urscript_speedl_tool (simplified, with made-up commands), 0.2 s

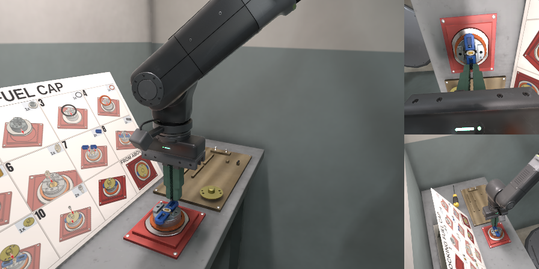R -49 289 435, 0 100 1, -92 -1 38, 5. Base. Camera 344, 1 35 94, 100 -2 0

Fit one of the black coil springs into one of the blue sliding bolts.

speedl(in_tool([0.018, 0.002, 0.020, 0.01, 0.01, 0.00]), a=5)
rq_move(241)
set_base([0.000, 0.000, 0.00])
